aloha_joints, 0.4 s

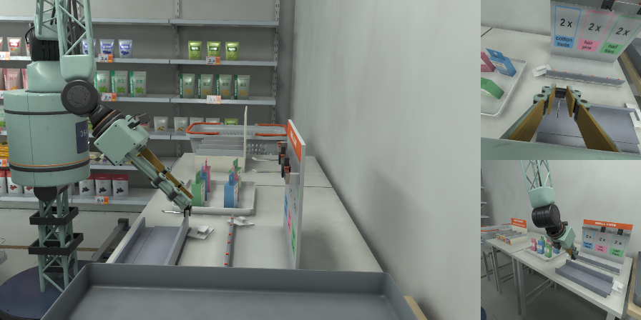R joints 62 58 109 106 40 18, 613 -636 110, 71 0 -71, -1 -100 0, 28. Torso joints 222. Base. Camera 779 -1722 458, -2 97 -22, 100 2 2
[1.074, 1.010, 1.907, 1.843, 0.701, 0.312, 0.16, 0.222, 0.000, 0.000, 0.000]

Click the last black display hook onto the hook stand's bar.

[0.993, 0.929, 1.851, 1.754, 0.645, 0.521, 0.11, 0.222, 0.000, 0.000, 0.000]
